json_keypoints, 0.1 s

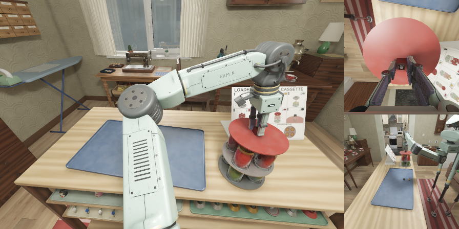R 641 -275 248, 1 -21 -98, 100 3 0, 25. Base. Camera 244 6 565, 82 6 -57, 7 -100 0
{"arm": {"points": [640.2, -249.5, 365.3, 618.4, -275.2, 248.0, 663.2, -274.0, 248.0]}, "base": [0.0, 0.0, 0.000]}

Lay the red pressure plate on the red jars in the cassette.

{"arm": {"points": [639.8, -249.1, 359.9, 630.4, -274.7, 242.6, 650.4, -274.2, 242.6]}, "base": [0.2, -0.2, 0.000]}
